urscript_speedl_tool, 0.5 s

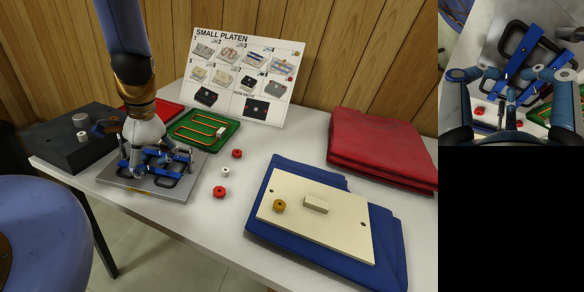R -146 381 414, 1 100 0, 24 0 97, 36, tips 0 -28 132, 22 13 131, -21 13 131. Camera 416, 4 60 80, 100 -7 0

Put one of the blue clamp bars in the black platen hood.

speedl(in_tool([0.001, 0.000, 0.022, 0.00, 0.00, 0.00]), a=5)
rq_move(190)
set_thumb([0.000, 0.006, 0.000])
set_index([-0.004, -0.004, 0.001])
set_middle([0.005, -0.005, 0.002])
